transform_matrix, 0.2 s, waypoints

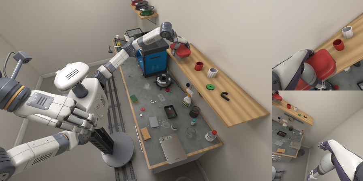R 246 -292 856, 0 0 -100, 100 0 0, 96, tips 15 -12 123, 21 106 124, 4 106 125, -13 107 122, -28 104 102. L 696 366 625, 10 2 -99, -94 -31 -10, 94, tips 14 6 124, 21 -108 121, 4 -98 126, -13 -101 122, -28 -104 102. Base. Camera 472 -446 1176, -12 63 -76, 99 6 -11
right matrix: 0.000 1.000 0.000 0.246 1.000 0.000 -0.001 -0.292 -0.001 0.000 -1.000 0.856; gripper: 0.096; thumb: 0.015 -0.012 0.123; index: 0.021 0.106 0.124; middle: 0.004 0.106 0.125; ring: -0.013 0.107 0.122; little: -0.028 0.104 0.102
left matrix: 0.311 -0.945 0.102 0.696 -0.950 -0.310 0.025 0.366 0.008 -0.105 -0.994 0.625; gripper: 0.094; thumb: 0.014 0.006 0.124; index: 0.021 -0.108 0.121; middle: 0.004 -0.098 0.126; ring: -0.013 -0.101 0.122; little: -0.028 -0.104 0.102
base: 0.000 0.000 0.000

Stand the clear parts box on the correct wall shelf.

right matrix: 0.001 1.000 0.000 0.246 1.000 -0.001 0.000 -0.293 0.000 0.000 -1.000 0.856
left matrix: 0.312 -0.944 0.109 0.730 -0.950 -0.310 0.030 0.396 0.005 -0.113 -0.994 0.619; gripper: 0.079; thumb: 0.010 -0.014 0.126; index: 0.021 -0.098 0.124; middle: 0.005 -0.086 0.126; ring: -0.012 -0.093 0.123; little: -0.029 -0.101 0.104
